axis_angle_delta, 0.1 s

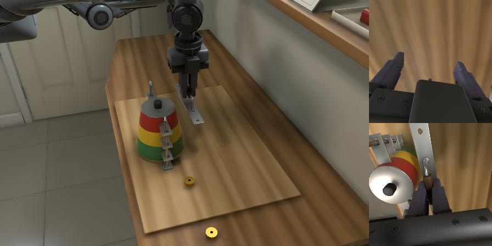R 431 -260 188, 1 0 -100, 100 -4 1, 13. L 616 336 119, 0 0 -100, 91 -42 0, 94. Base. Camera 172 -986 673, 26 75 -61, 95 -32 0

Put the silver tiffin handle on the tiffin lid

right position: -3.2 0.1 4.3; rotation: -0.27 0.96 -0.07 0.4; gripper: 0.0
base: 0.0 0.0 0.0
